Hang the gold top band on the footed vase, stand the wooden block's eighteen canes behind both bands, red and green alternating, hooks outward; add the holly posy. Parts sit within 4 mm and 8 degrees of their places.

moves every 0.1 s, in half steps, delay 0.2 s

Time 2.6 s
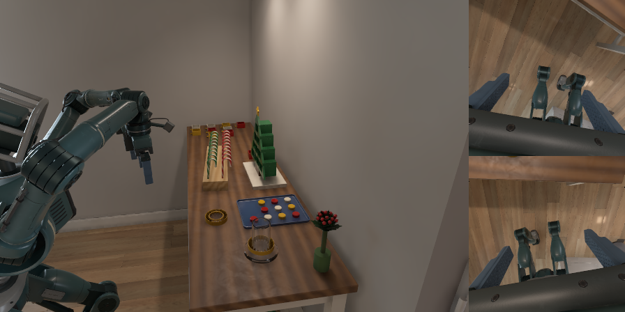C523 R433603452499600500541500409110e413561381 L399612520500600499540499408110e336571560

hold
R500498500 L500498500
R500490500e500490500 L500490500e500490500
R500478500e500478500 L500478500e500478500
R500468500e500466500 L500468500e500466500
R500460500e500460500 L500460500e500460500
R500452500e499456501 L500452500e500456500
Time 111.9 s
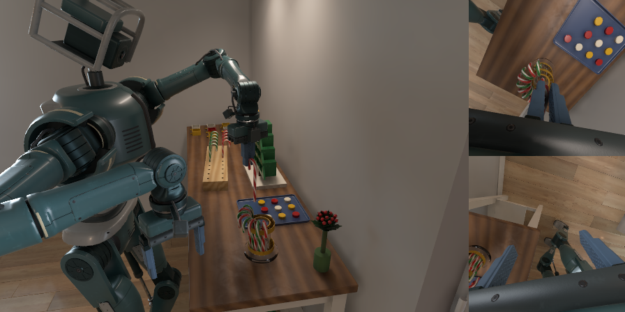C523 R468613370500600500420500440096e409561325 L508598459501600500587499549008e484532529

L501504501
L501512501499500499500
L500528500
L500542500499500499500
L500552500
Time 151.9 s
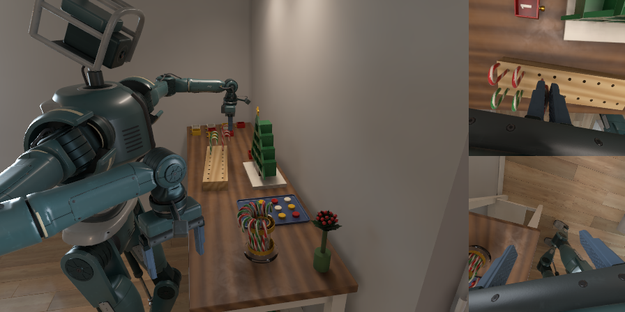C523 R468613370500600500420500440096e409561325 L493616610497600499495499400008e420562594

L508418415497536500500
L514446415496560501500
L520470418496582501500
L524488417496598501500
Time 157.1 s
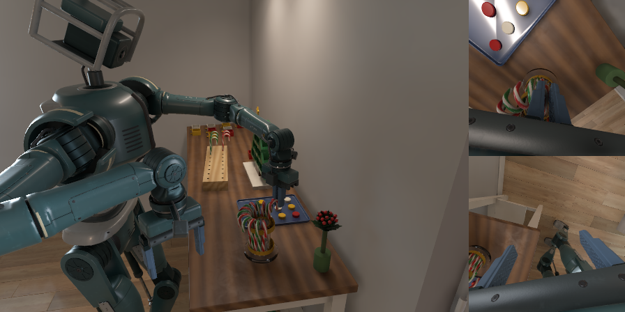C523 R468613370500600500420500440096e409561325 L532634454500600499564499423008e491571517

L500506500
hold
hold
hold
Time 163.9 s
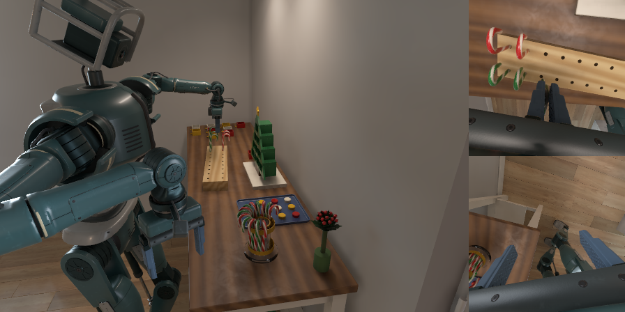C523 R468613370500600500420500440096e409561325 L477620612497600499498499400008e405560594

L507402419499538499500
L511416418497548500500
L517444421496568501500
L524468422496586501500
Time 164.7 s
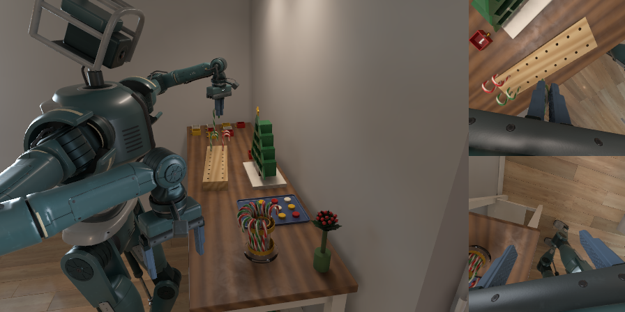C523 R468613370500600500420500440096e409561325 L483595580497600499418498443008e413560595

L535500417497608500500
L538502411497610500500
L539502407497610500500
Re501500499 L538500405496608499500e578494484
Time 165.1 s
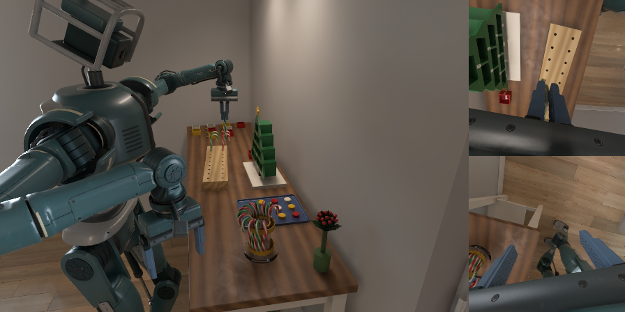C523 R468613370500600500420500440096e409561325 L490595563498600499402498518008e425560594

L539500404496608499500
L539498404496608499500
L539500404499608499500
L539500404499608499500
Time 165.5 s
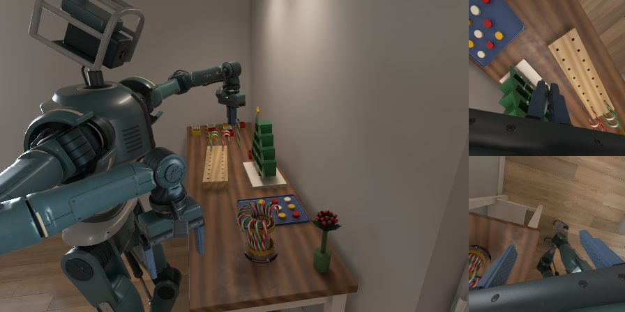C523 R468613370500600500420500440096e409561325 L497595543498600499443500582008e442559589

L539500404499610499500
L539500404497610497500e578496450
L539500404497608497500e575496445
L541500405499608499500e572498439
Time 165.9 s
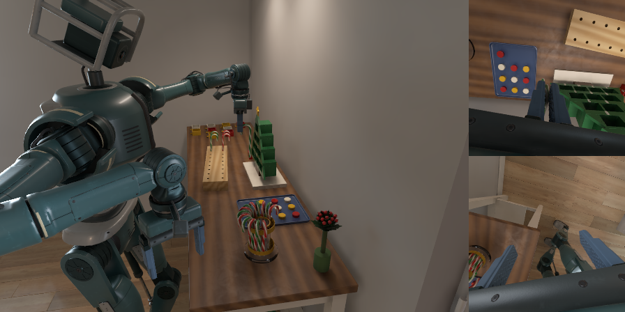C523 R468613370500600500420500440096e409561325 L505595523499600499518501598008e460559580

L539502404499608499500e572498428
L539500404500610497500
L539498404500610497500
L538498405499610499500e551474424
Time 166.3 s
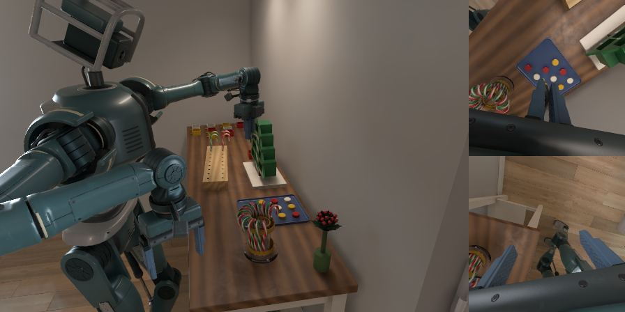C523 R468613370500600500420500440096e409562325 L513595502500600499582501557008e475559565

L538502405500608500500
L541500405500608497500
L541502402500608500500
L542500398500606500500
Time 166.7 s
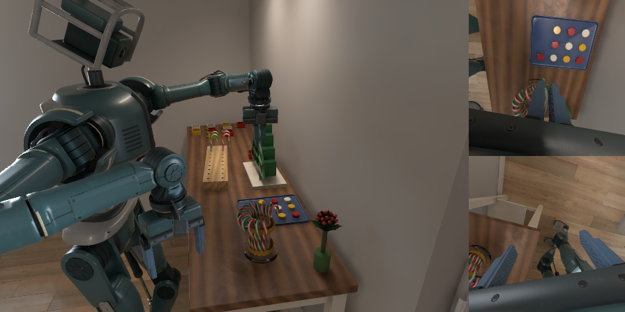C523 R468613370500600500420500440096e409561325 L521595482500600499598500483008e485555547

L544500391499602499500
L545500387500596497500
L541506400500582497500
L534510418500564497500
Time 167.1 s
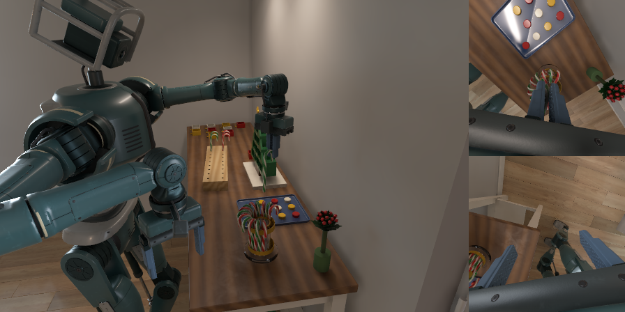C523 R468613370500600500420500440096e409561325 L530595460500600499562499421008e491554523

L521512450499538499500
L511512477500518500500
L506508494500506500500
hold
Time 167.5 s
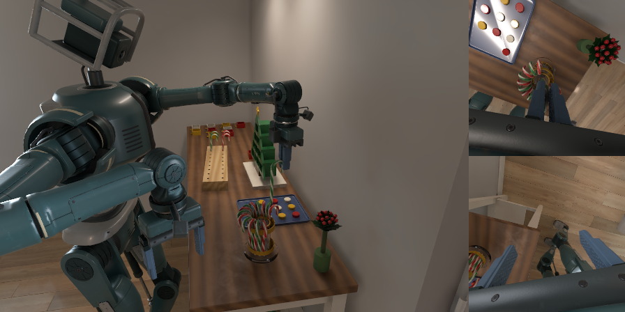C523 R468613370500600500420500440096e409561325 L534598448500600499534499406008e491554509

L500500500499500499500
hold
hold
L501506501
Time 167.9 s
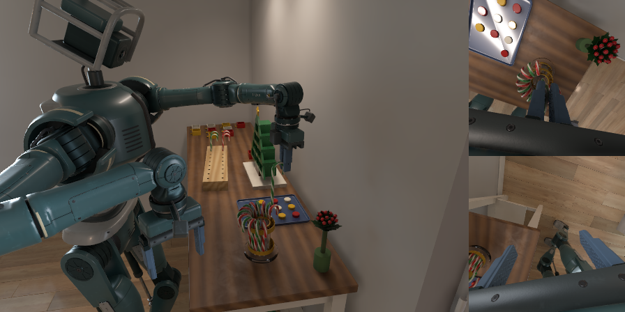C523 R468613370500600500420500440096e409561325 L535598448500600499533499406008e491555509

L500514500
L499528501
L499540501
L501552501
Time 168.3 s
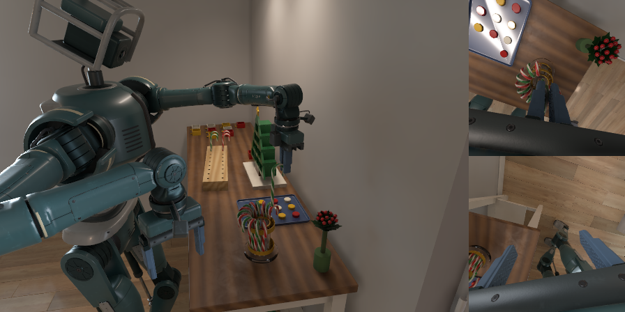C523 R468613370500600500420500440096e409561325 L535601448501600499533498406008e491556509

L500558500
L500562500
L501564501
L501570501
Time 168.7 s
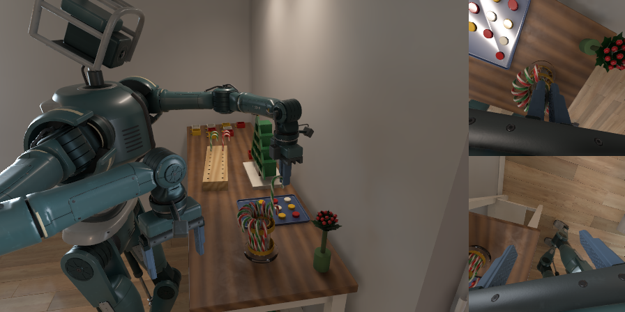C523 R468613370500600500420500440096e409561325 L535612448500600499533499406008e491562510

L500574503
L500572503
L500564500
L500552500
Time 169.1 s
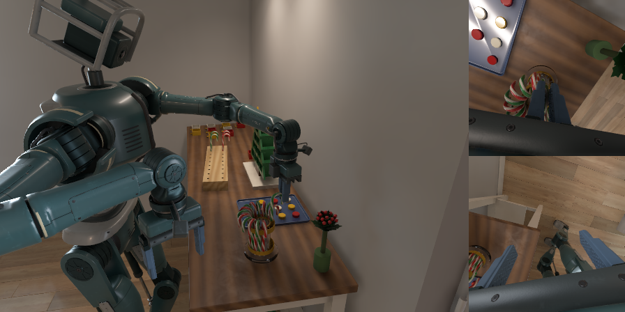C523 R468613370500600500420500440096e409561325 L535627448500600499533499406008e491569510

L500540500
L501524501
L499514501500500500504
L500504500
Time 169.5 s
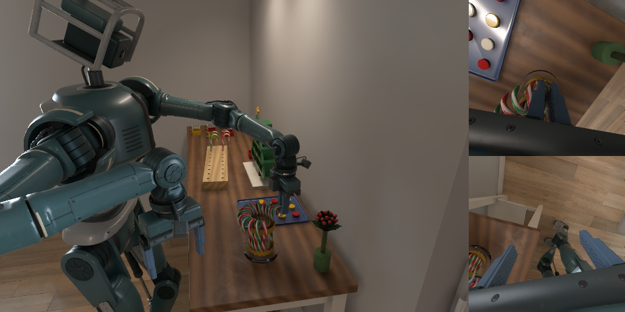C523 R468613370500600500420500440096e409561325 L535636448500600499534499406008e490574509

hold
hold
hold
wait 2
L500492500
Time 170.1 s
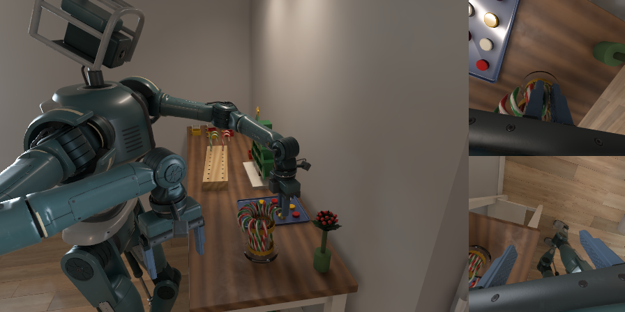C523 R468613370500600500420500440096e409561325 L535637448500600499534498406012e490574509

L500480500
L497458503500498500500
L494442508500492500500
L479440527500474500500
L460452551500452500500
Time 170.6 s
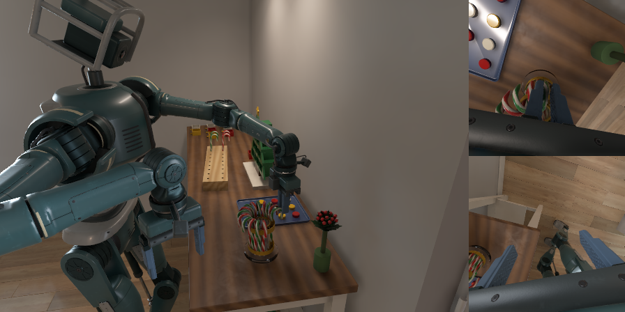C523 R468613370500600500420500440096e409561325 L535631449501600499534498406012e491570512

L439472581499428501500
L424490599499408501500
L421502608500398503500
L427504610500394503503
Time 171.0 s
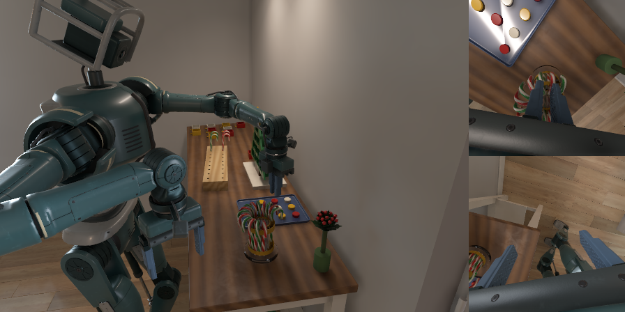C523 R468613370500600500420500440096e409561325 L526622461501600498568498426012e489568533

L441504613500392503500
L455502616499390501500
L465504615499390501500
L470502615500390503500
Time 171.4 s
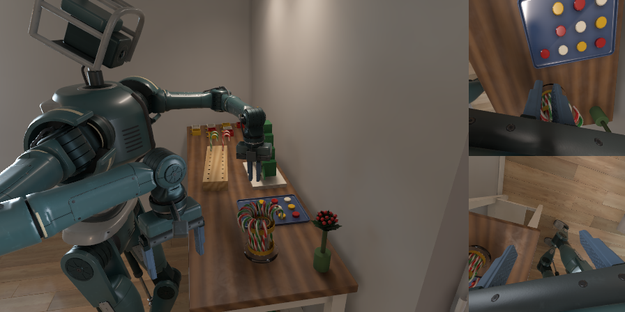C523 R468613370500600500420500440096e409561325 L512622484501600499600499493015e480569557

L470502615500390503500
L470502615500388503500
L470502615500388500503
L470504615501390501500
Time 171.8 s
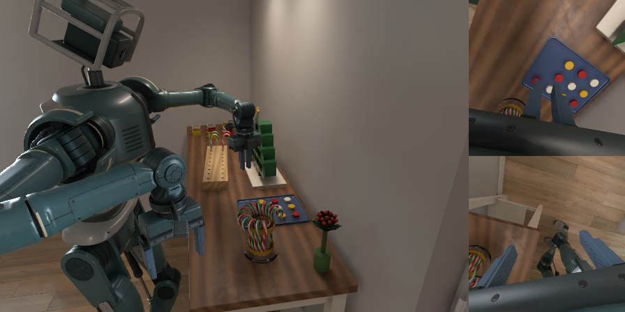C523 R468613370500600500420500440096e409561325 L506623508500600499575501566015e464569575

L472502613501390501500
L472502613500390503500
L470502615500390500500
L470502615500390500500
